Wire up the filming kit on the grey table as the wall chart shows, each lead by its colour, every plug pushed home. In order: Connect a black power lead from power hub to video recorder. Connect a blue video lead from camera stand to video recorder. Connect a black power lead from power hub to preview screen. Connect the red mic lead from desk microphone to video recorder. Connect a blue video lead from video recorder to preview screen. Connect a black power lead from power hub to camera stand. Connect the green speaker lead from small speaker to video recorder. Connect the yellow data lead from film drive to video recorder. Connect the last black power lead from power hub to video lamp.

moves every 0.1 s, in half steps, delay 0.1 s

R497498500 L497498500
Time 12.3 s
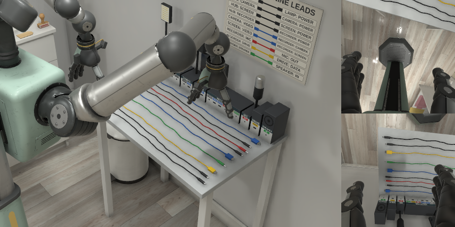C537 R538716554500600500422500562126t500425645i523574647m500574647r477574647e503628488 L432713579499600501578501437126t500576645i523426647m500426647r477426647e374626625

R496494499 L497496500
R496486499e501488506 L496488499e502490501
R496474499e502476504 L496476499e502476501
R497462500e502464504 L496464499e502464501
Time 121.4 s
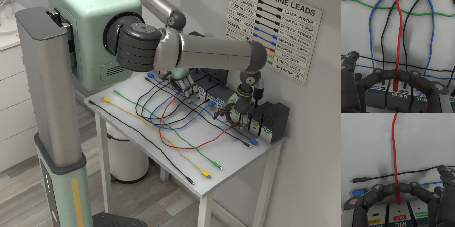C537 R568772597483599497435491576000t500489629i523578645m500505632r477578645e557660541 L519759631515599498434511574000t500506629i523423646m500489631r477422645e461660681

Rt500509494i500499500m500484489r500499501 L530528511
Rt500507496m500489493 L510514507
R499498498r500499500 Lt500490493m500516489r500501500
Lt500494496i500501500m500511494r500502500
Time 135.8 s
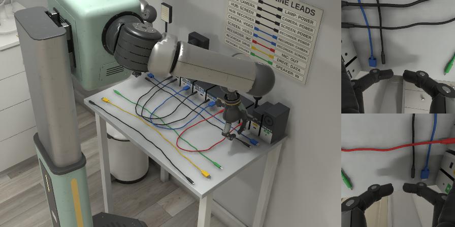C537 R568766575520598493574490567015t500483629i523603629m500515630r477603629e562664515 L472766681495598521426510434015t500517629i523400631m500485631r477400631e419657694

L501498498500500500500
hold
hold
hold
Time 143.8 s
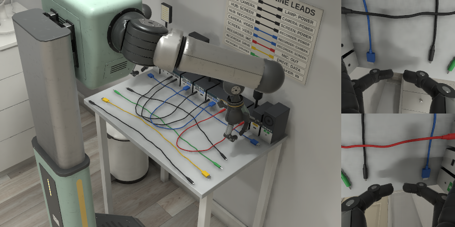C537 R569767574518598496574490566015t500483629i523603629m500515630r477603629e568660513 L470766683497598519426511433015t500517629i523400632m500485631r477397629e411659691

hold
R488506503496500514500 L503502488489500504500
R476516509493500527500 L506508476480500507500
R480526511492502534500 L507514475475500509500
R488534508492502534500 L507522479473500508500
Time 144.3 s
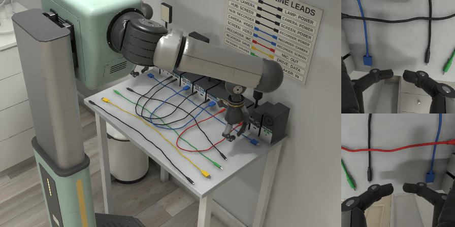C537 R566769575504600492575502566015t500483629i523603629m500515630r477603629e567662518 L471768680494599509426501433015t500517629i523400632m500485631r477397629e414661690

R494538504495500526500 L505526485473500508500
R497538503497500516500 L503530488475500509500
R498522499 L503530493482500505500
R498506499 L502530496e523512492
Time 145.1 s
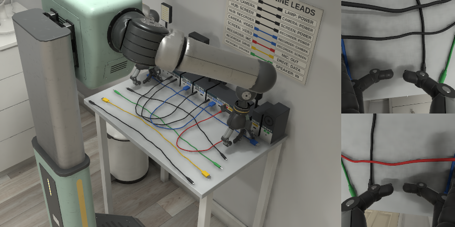C537 R564778576487598488574517566015t500483629i523602630m500515630r477603629e565667523 L473777677487599488426483435015t500517629i523400632m500485631r477397629e421665688

Li500497497
Li500496496
R491500492i500503497 L491500492i500495496
R481500479500498500500 L477500482499502502500i500495495
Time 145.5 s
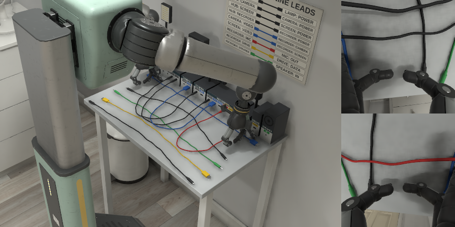C537 R564778576487599489574517566015t500483629i523600631m500515630r477603629e565667523 L473777677488599489426483435015t500517629i523401632m500485631r477397629e420665688

R469500465500494500500i500504496 L465500474499506502500i500495495
R462498457499490502500 L456498470499512502500i500496495
R460498452499486502500i500504496e504494471 L450498465500516500500
R460500450500484500500i500504495 L447498466500516500500i500495495
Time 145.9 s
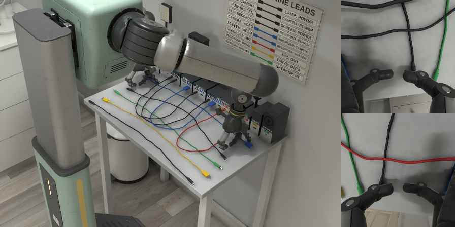C537 R558778569488599488570517570015t500483629i523601631m500515630r477603629e566666515 L465777672487599489422483439015t500517629i523398630m500485631r477397629e413665689

R463500454500484500500i500504495 L452498470500514500500i500496496
R468500458499486502500i500503497 L460498476499512502500i500498498
R482490475499494497500 L477490488503506499500i500499499
R502474496502502490500 L499476502508498497500
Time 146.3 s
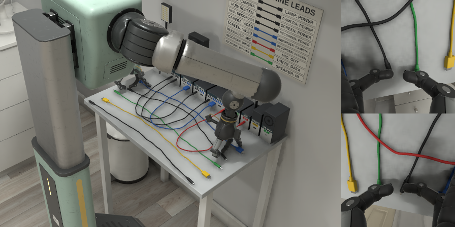C537 R551778559489599487562517577015t500483629i523601631m500515630r477603629e566665508 L455777666485599491417483447015t500517629i523397629m500485631r477397629e407664689

R520464519505510485500i500502498 L520464515516490494500i500499499e504480506
R535460535507514479500 L539460530521486492500
R545464543507516475500 L548464540524484491500
R550472550507518475500 L554472545525484491500
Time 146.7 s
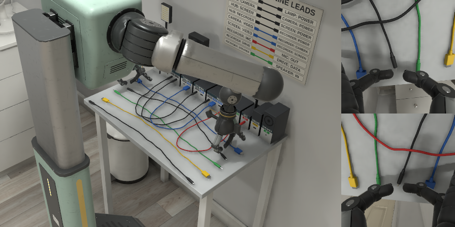C537 R555771563499600490568507573015t500483629i523600631m500515630r477603629e567663508 L460771670490600500420492441015t500517629i523398630m500485631r477397629e407661690

R545482548508516477500e504492537 L552480542524484491500
R537490536506512481500 L540490533518488493500
R523494523504508486500 L524494519513492495500
R509496508 L509496508
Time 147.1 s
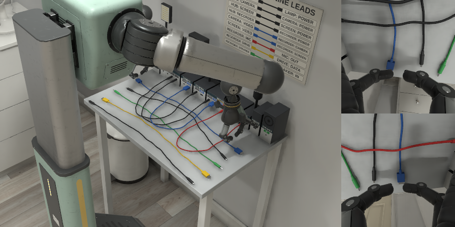C537 R566767574516598494576491564015t500483629i523600632m500515630r477603629e568661515 L472767680496598517427509432015t500517629i523398630m500485631r477397629e414661690

hold
R499498497
hold
R498508499 L499508502500504500500
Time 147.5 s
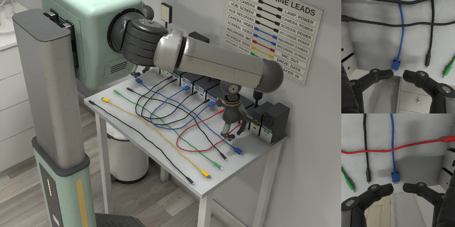C537 R567767574518598494577490563015t500483629i523600632m500515630r477603629e568661515 L472766680497598518428510431015t500517629i523398630m500485631r477397629e414661690

R499524497500498500500 L499524508500512500500
R499540497 L499538513500518500500
R499552497 L499550513500522500500e504514495
R497552497 L499552508500518500500e509514495
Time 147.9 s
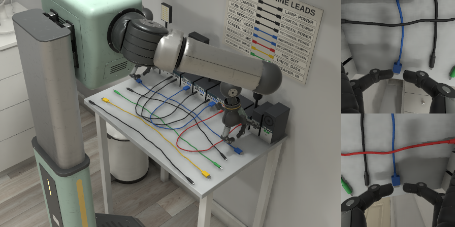C537 R567773574518598494576490564015t500483629i523600632m500515630r477603629e566665517 L473773682498598519422510439015t500517629i523398630m500485631r477397629e414663689

R497546497 L498548504501510498500
R499530497 L498532499
R498512499 L496512498
R498502499 L498502499t500500501
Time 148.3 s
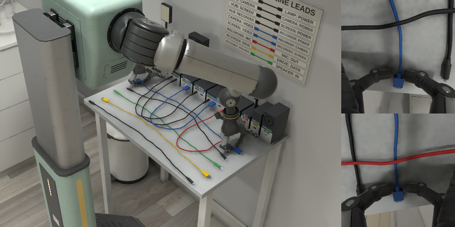C537 R567782574518598494576490564015t500483628i523600632m500515630r477603629e565669518 L473781683500598519418511444015t500517628i523398630m500485631r477397629e415666688

hold
hold
Rt500502501m500497500 Lt500498502i500499499m500504500
Rt500504501m500495500 Lt500497501m500505499
Lt500497501m500505500
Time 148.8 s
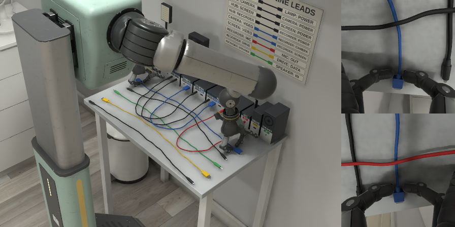C537 R567782574518598494576490564012t500485628i523600632m500514630r477603629e565669518 L472782683500598519418511444012t500515628i523398630m500486631r477397629e415666688

Rt500503501m500495500 Lt500497501m500505500
Rt500503501m500495500 Lt500497501m500505500
Rm500495500 Lm500505500
Rt500503501m500495500 Lt500497501m500505500
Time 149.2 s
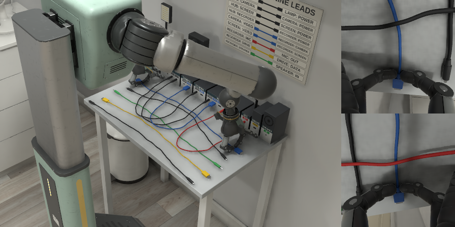C537 R567782574518598495576490564003t500489628i523600632m500509631r477603629e565669518 L472782683500598519418511444003t500512628i523399630m500492631r477397629e415666688

Rt500501500m500496498 Lt500499500i500499499m500504498r500501501
Rt500502499i500501499m500494497r500497503 Lt500498499i500501500m500506496r500504503
Ri500499500m500494496r500495504 Lt500497498i500502501m500508495r500506505
R500498500t500503498m500493496r500495505 L498498499i500502502r500506505
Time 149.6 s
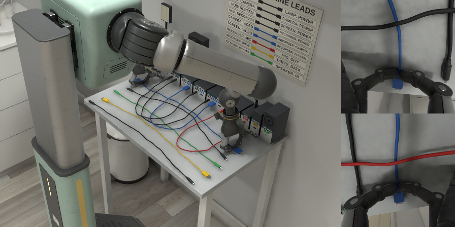C537 R567782574518598495576490564001t500489628i523600632m500508631r477602629e565669518 L473782683500598519418511444001t500511628i523400631m500493631r477398630e415666688

R500492500i500499500 L498492499t500496498i500501500m500508495r500505504
R498482499t500504498i500501499m500492495r500495504 L498482499m500509495r500506504
R499472497i500501500m500492495 L499472497t500495497i500501501m500509494r500507505
R499462497t500505498i500499501m500491495r500494504 L499464497i500502502m500509495r500507504
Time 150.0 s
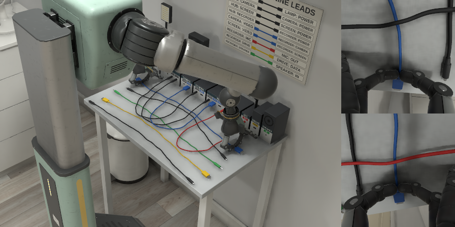C537 R567780574518598495576490564000t500489628i523594636m500507630r477596635e565667517 L473779684500598519418511444000t500511628i523406636m500494630r477406636e414665689

R499456497t500505497i500497502r500493505 L499456497i500503502r500507504
R498466499i500496503r500493504 L501464498r500507504
R498482499i500496503r500493504 L500482500i500503502r500506503
Ri500496502r500494504 Li500504503r500505503
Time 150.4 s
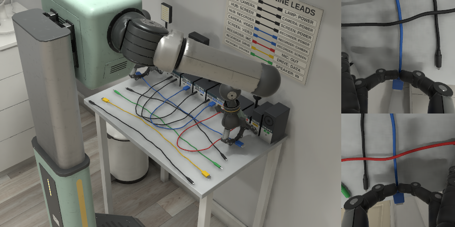C537 R567772574518598495576489564000t500489628i523592638m500506631r477588640e567664515 L472772683500598519418511444000t500511628i523409639m500494630r477414640e412662690

Ri500498501r500493504 Li500505503r500505503
L499498497i500503502
R499498497500498500500i500496502r500498501 Li500501500r500505503
Ri500495503r500498500e501494507 Li500501500
